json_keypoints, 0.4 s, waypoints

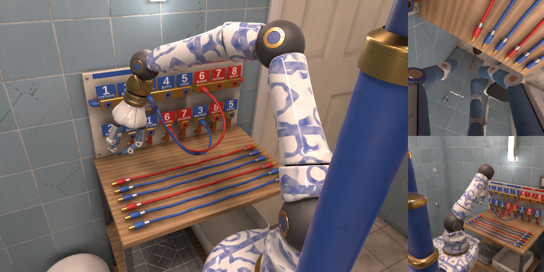R 559 189 155, 10 31 -94, -99 13 -7, 28, tips 0 -39 147, 11 6 147, -12 7 147. Base. Camera -172 389 675, 70 -46 -54, -52 -85 4
{"arm": {"points": [546.2, 151.5, 268.1, 582.5, 185.8, 156.3, 534.9, 191.9, 153.1], "thumb": [0.0, -39.2, 146.6], "index": [11.5, 6.3, 146.5], "middle": [-12.2, 6.7, 146.9]}, "base": [0.0, 0.0, 0.000]}

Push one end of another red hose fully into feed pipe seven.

{"arm": {"points": [566.3, 136.1, 181.7, 595.4, 179.7, 71.1, 547.9, 173.9, 66.8], "thumb": [0.0, -38.7, 146.5], "index": [11.5, 6.4, 146.5], "middle": [-11.3, 7.2, 146.8]}, "base": [-0.1, 0.0, 0.000]}
